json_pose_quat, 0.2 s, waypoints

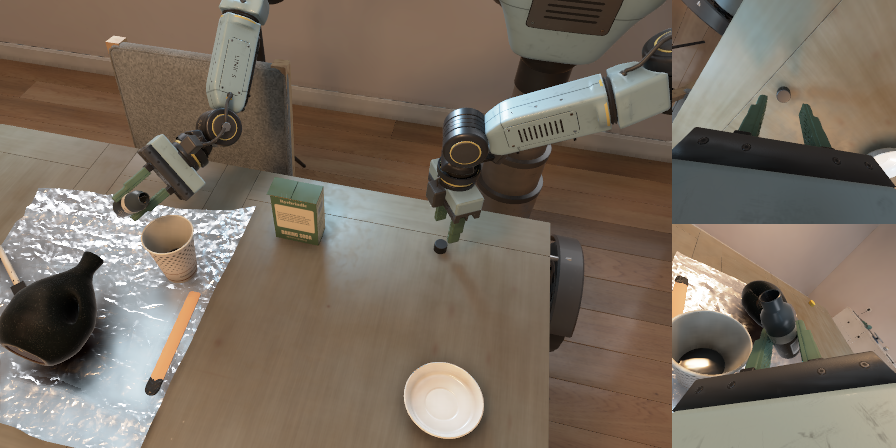R 542 -667 153, 86 -46 -20, -15 -62 77, 32. L 380 -138 69, -1 1 -100, 85 52 0, 46. Camera 1051 -162 824, -63 -17 -76, -26 97 -1
{"right": {"position": [0.542, -0.667, 0.153], "rotation": [0.407, 0.759, 0.160, 0.482], "gripper": 0.032}, "left": {"position": [0.380, -0.138, 0.069], "rotation": [0.006, -0.489, -0.872, -0.003], "gripper": 0.046}}

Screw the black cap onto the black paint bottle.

{"right": {"position": [0.540, -0.670, 0.155], "rotation": [0.375, 0.771, 0.134, 0.497], "gripper": 0.025}}
